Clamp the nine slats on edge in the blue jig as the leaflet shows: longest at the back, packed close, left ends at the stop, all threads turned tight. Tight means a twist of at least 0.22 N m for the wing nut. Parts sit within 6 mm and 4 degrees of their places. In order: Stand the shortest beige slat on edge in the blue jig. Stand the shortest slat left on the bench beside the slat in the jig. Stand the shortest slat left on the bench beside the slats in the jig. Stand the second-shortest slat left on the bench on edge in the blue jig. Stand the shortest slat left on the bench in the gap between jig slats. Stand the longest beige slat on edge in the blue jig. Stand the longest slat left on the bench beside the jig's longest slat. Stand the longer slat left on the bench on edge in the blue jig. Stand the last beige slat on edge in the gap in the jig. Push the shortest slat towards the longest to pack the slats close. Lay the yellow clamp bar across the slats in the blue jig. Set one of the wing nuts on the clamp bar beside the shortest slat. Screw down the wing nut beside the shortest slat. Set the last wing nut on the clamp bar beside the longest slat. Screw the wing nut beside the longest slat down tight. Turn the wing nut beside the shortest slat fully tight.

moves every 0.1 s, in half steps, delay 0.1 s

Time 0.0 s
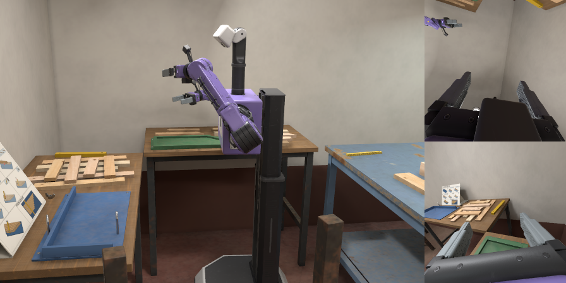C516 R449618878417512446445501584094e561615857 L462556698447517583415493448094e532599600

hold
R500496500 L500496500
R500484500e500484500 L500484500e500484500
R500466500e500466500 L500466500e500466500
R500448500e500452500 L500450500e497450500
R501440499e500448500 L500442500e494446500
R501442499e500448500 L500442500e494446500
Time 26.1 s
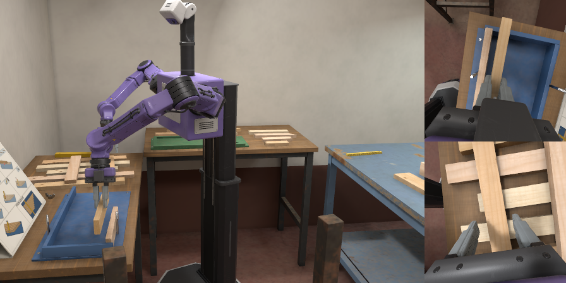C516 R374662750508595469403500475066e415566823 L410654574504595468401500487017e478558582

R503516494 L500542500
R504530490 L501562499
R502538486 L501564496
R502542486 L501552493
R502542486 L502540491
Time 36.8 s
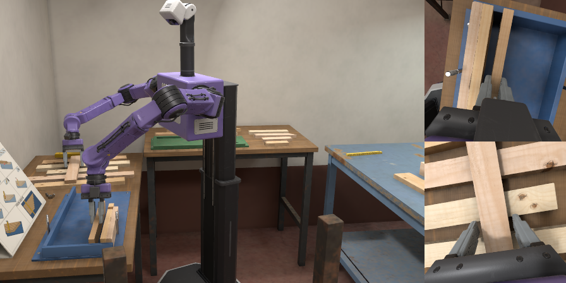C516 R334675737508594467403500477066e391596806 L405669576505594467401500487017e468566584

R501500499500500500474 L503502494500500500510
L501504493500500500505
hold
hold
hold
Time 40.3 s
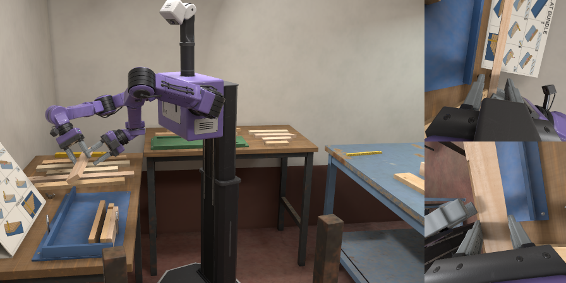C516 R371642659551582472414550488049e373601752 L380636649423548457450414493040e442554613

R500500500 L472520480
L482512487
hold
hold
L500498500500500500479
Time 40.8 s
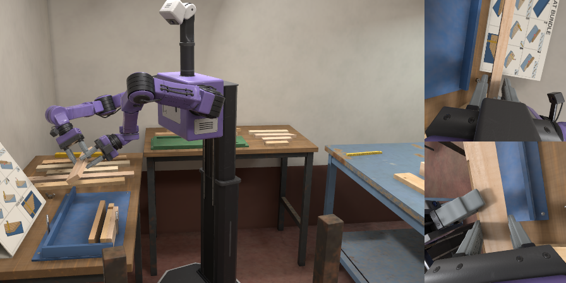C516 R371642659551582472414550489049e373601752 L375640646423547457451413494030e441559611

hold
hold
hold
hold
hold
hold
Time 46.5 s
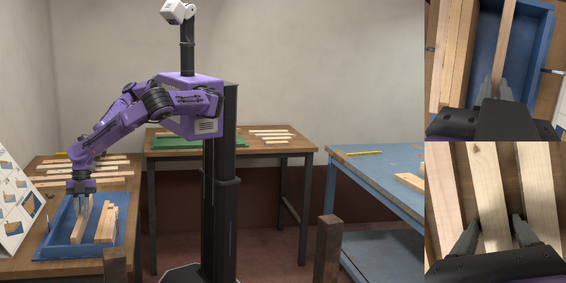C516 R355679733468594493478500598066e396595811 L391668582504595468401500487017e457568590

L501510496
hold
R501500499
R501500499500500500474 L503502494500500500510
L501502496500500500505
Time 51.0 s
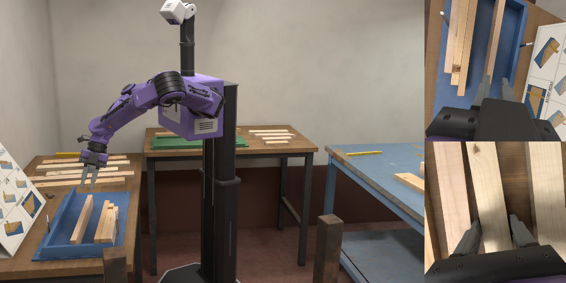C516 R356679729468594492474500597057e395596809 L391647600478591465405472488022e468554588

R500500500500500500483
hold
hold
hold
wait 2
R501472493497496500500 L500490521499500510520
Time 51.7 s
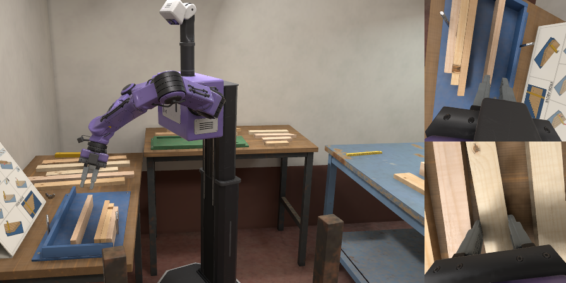C516 R356679729468594492474500597049e395596809 L391647600478591465405472488022e468554588

R502446483496490499500 L499480545498500520500
R504430463493478499500e502484507 L499470569496500529500
R510432447490468496500e499492501 L498466582495500536500
R511446437487462494500 L495466589495500538500
R511458434487460494500 L490470591496500540500
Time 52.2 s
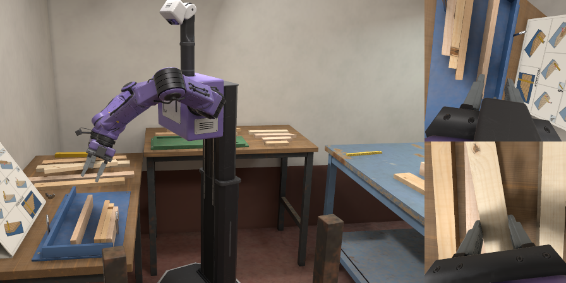C516 R357669724471594484463504593049e395594810 L391642610464585462410457489042e468552589

R509468433485458492500 L486476590495500538500
R512472433485458492500 L483480590495500538500
R512472433487460491500 L480482590495500538500
R515474433487460491500 L478486590495500538500
R515474433488460489500 L473492586495500538500
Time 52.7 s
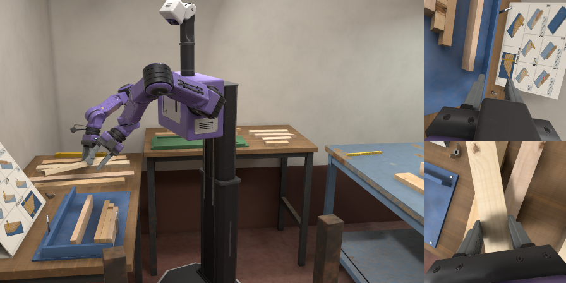C516 R360660707487593466433517572049e391596806 L387636633438567459430429491042e457549597

R515472430488458489500 L472496582496500537500e426514579
R515472430491458489500e471526449 L476498568496500531500e440516570
R516472428492460488500e469526442 L483498552498502523500
R519470428492460488500e469522436 L491500527499502513500
R518470427492460488500 L498500511
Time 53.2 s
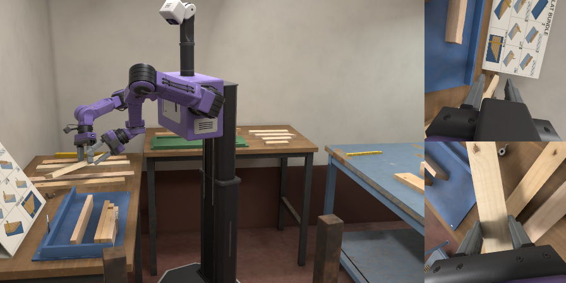C516 R363654691509590458416529545049e385601795 L381635649424548457449414493042e442552613

R518470427494460486500 L501500501499500501500
R518470427494460486500
R518468427495460487500
R518468427496460486500
R519468425496460486500
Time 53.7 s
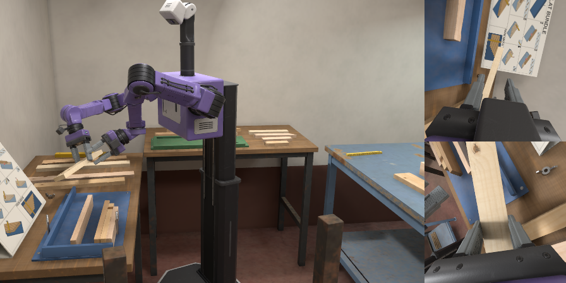C516 R367648674533586461410541514049e377603777 L381635650423547457450413494042e441552615

R519470428499462486500
R517474440499468489500
R511480456500476492500
R506488476498486496500
hold
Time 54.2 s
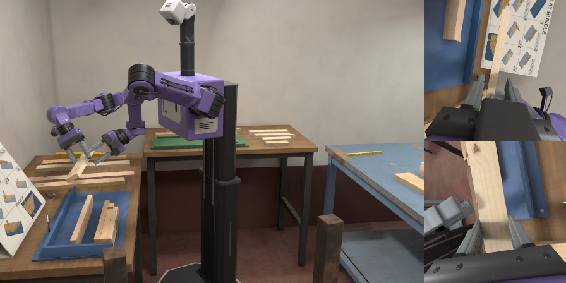C516 R371642660550582472414550490049e373599755 L381635650423547457450413494042e441552615

hold
hold
hold
L485510489
L472518483500500500488
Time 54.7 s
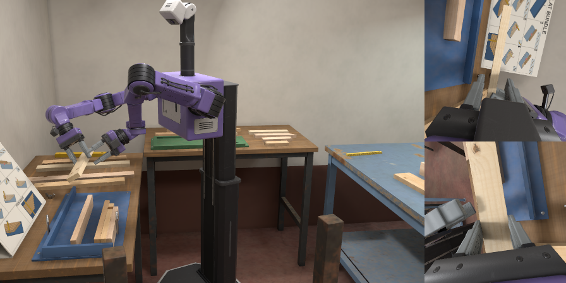C516 R371642659551582472414550489049e373599753 L381635650423547457450413494042e441552615

L465522479
L471518484
L481510491
L493504496499500501500
hold
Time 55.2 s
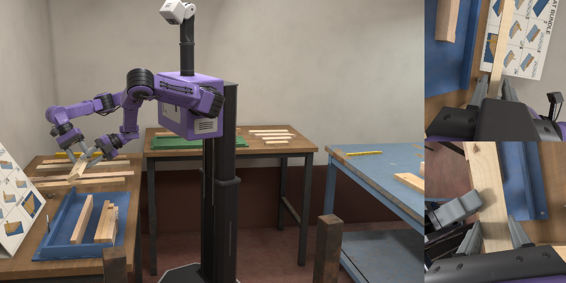C516 R371642659551582472414550489049e373599753 L375639647423547457450413494030e440556614

L501500501500500500479
hold
hold
hold
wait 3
R501500499500500500513
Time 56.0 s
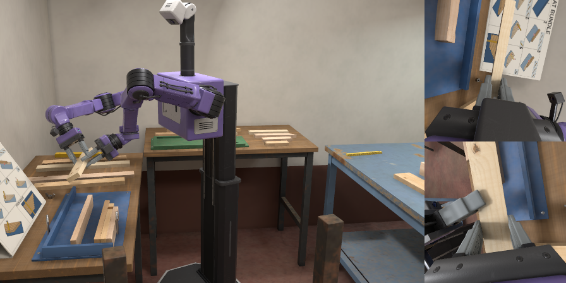C516 R371642659551582472414550489049e373599753 L375639647423547457450413494017e440556614

hold
hold
hold
R497496503500500500504
R481474518501504501500
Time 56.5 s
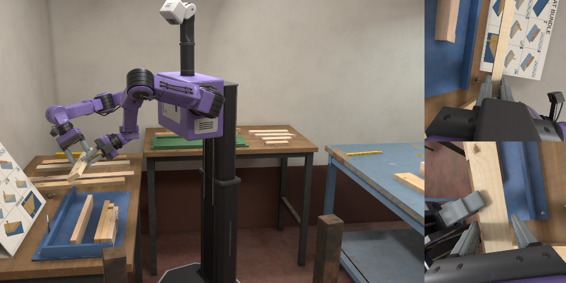C516 R371642659551582472414550489062e373599753 L375639647423547457450413494017e440556614

R465452533500512503500 L501500496
R456446549498524509500e496488561 L509504478500500492500
R459456560498532511500 L516510458503500481500
R468474562499538513500 L525514436504500471500
R475484558501540514500 L529518421505500464500
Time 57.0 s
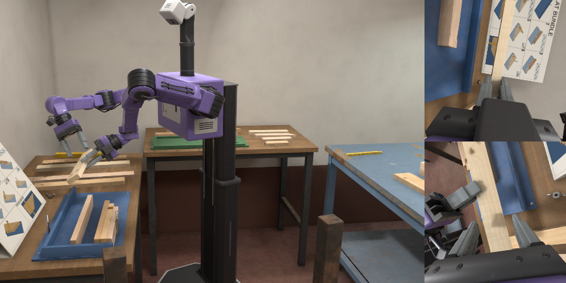C516 R364633667543583466411546500066e372596763 L376641643426551457446416494017e443555610

R482494556502540513500 L532520411505500462500
R483498557502538513500 L532520411507500460500
R483504560504538514500 L534520412507500460500
R485510564504540514500 L534518415505498462500
R488516567505540513500 L535520413505498462500
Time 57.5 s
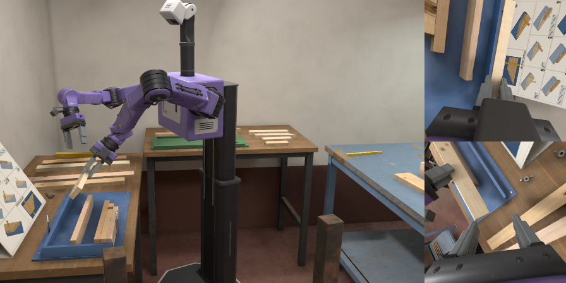C516 R359631679523587457411537526066e377596783 L382645626442571460425434491017e457554595

R491526570505540513500 L534518412505498462500
R496534570506540511500 L534518412505500459500
R502542566508540512500 L534516412505500459500
R506546559509540511500 L535516413505500459500
R511548550509538511500 L535516413505498462500
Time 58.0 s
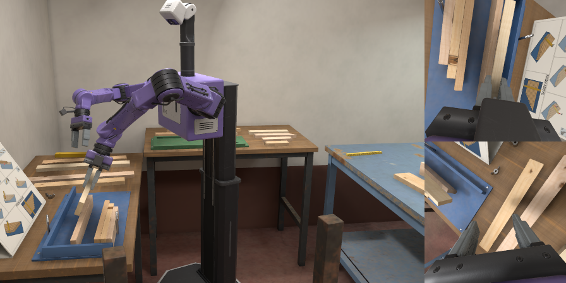C516 R357638696497590457423525558066e385593799 L391650603471588463407464488017e467553589

R513546542510538509500 L535516413505500462500
R517544535510540509500e516506518 L534514418505500462500
R518542530510540509500e510512507 L529512432504500469500e496514496
R521542527510540509500 L522508449502500477500
R521544527512540508500 L513504471501500487500
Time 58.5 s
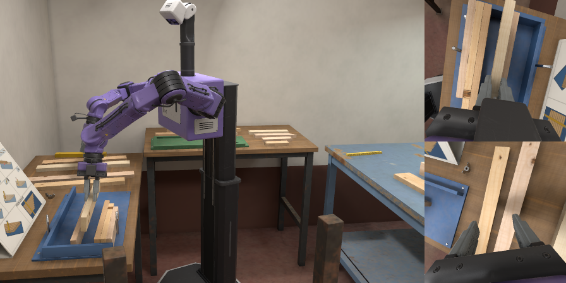C516 R360649706478592468443514581066e390592806 L399654584499595467401494487017e468555588

R521546527513540506500
R518550525513540506500
R517552523512538505500
R508554518510530504500
R502552513507520504500
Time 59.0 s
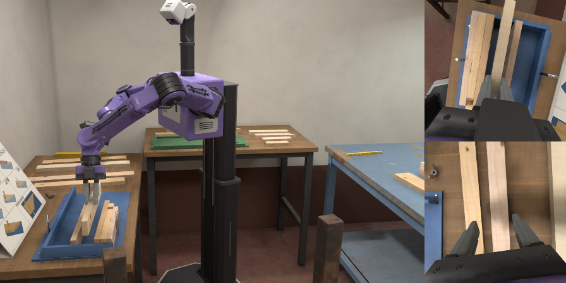C516 R364658711466593484468504595066e389597803 L401654580504595468401500487017e467556587

R497534506504510501500
hold
R499502501
hold
hold
R496512499 L500528500
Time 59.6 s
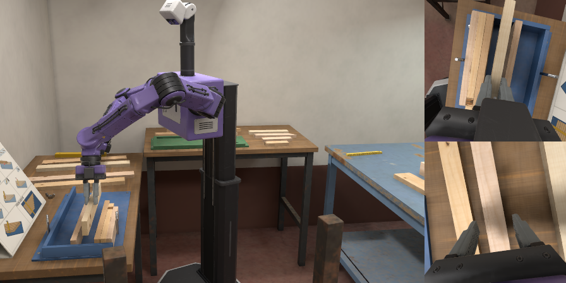C516 R364667714463593492480500598066e388601800 L400654580504595468401500487017e467556587

R490524496 L501554499
R487536494 L501568496
R485540492e501524490 L500558492500500500500
R486542495 L500544492
R486538495500498500500 L503532494
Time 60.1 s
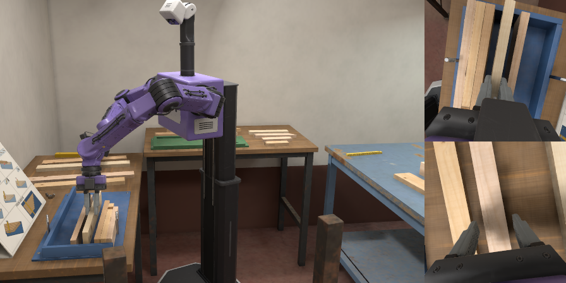C516 R362672713464593493480500598066e388603799 L400665580504595468401500487017e464562587

R487530496 L503520494
R491524498 L503512494
R496514496
hold
hold
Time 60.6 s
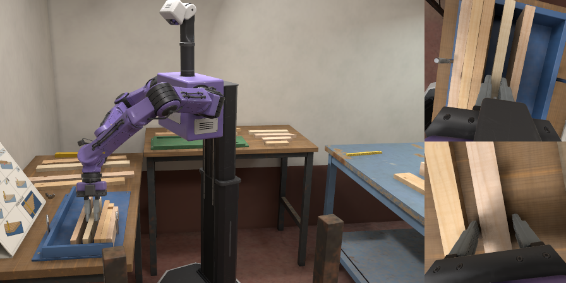C516 R360679712464593492479500598066e388607797 L400669579504594467401500487017e463564588

R500500500500500500474 L503504494500500500510
L503504494500500500505
hold
hold
R500500500
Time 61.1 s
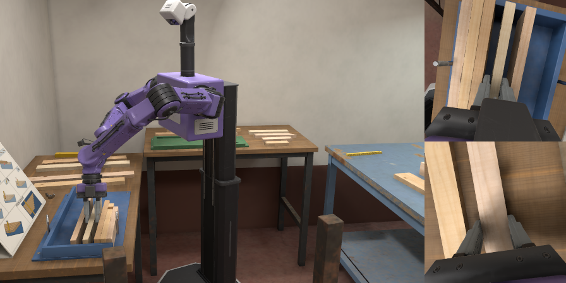C516 R359679712464593492479500598049e388606797 L401670578504594467401500487022e463565587

L499498501
hold
hold
R503474497497494500500 L500474500
R508448494494486500500 L500444503
R514434491490474499500 L500412508500500503500
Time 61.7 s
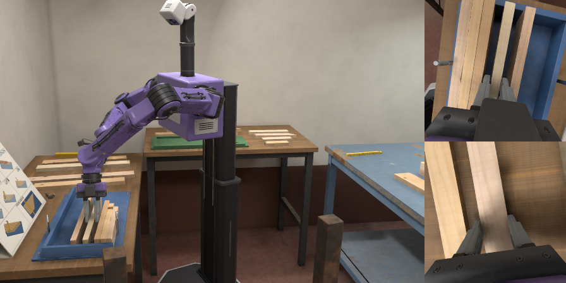C516 R360678712464593492478500598049e388606797 L401669579504594467401500487022e463564587

R521440489489466498500 L500400521500500508500
R523454486487460496500 L494414548498500520500
R523466486487458494500 L490440577496500531500
R522474485487458494500 L486464596495500538500
R522478485485460492500 L487474601495500541520
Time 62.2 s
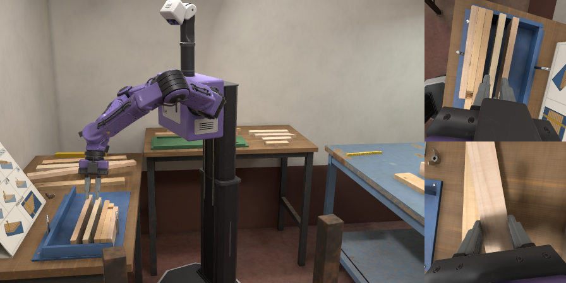C516 R364666709471592475453509588049e391598804 L400650586493594466401489487022e471553587

R525478482487460491500 L485476603495500541500
R526478480488460489500 L484478604495500541500
R523478475490458491500 L481478601496500543500
R520476469490458491500e495506493 L478478602496500543500e461500519
R513472455489458488500 L474478600496500543500
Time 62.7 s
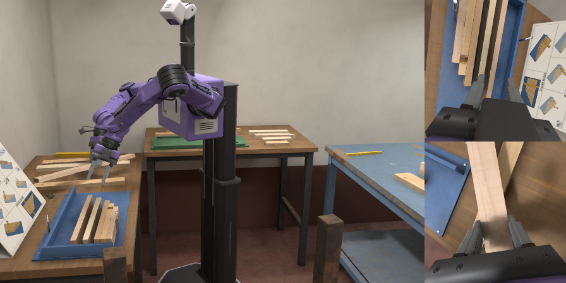C516 R370662705490591459428521566049e392594807 L396644610463585462411456489042e470549589

R510468441491460486500 L470478602495500544500
R502462421492460488500 L465480601494500543500
R495458404492460488500 L464480599495500541500
R494458400492460488500 L460480598495500541500
R497460402494460486500 L459480593495502541500
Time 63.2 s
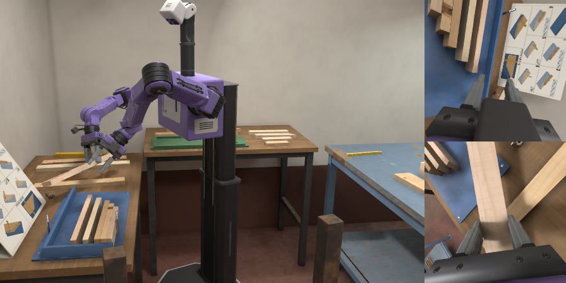C516 R372655692512588454414532540049e385599796 L390639631440568459428431491042e455549600

R500462411495460487500 L466482580496502534500
R500464416495458487500 L475486561497500527500
R500464419496458486500 L488492535
R500466422498460487500 L495496514499500507500
R501470433498468490500 L500500500
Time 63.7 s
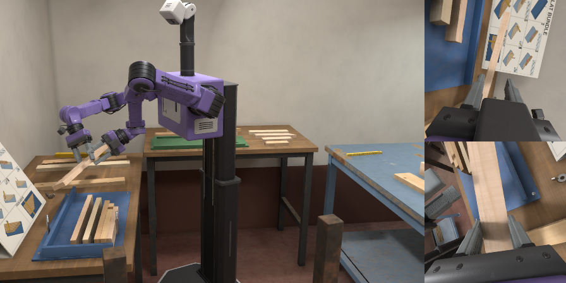C516 R371646669540583461411545505049e374601770 L382635650423548457450414493042e441550617

R500478449498478493500
R500486473498488496500
hold
L500498503
hold
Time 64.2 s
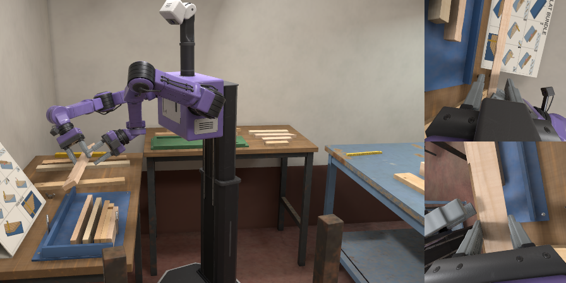C516 R371641659550580469414550489049e372597755 L382636650423547457451413493042e441550617

hold
hold
hold
L485508492
L471518484500502500488
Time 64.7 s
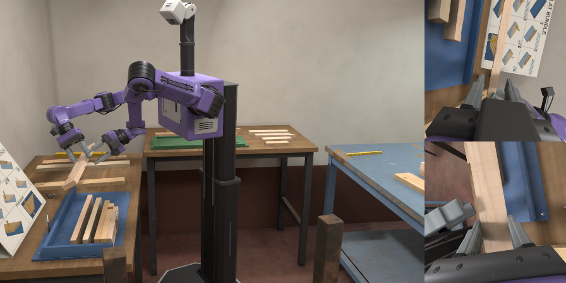C516 R371641659550580468414550489049e372598755 L381635650423547457451413493042e441550617

L465522479
R500500500501498499500 L471520482
L482512490
L493504496
L500500500
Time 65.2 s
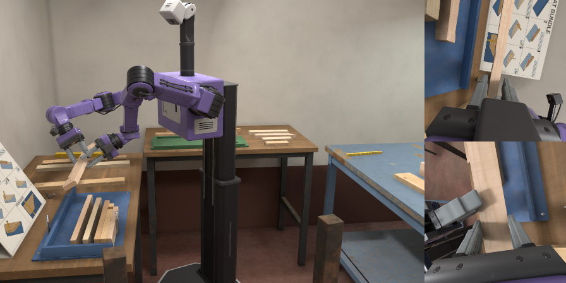C516 R371642659551580469414550489049e372597755 L375639646423547457451413494030e440554615

L501498501500500500479
R501498499
L500500500
hold
hold
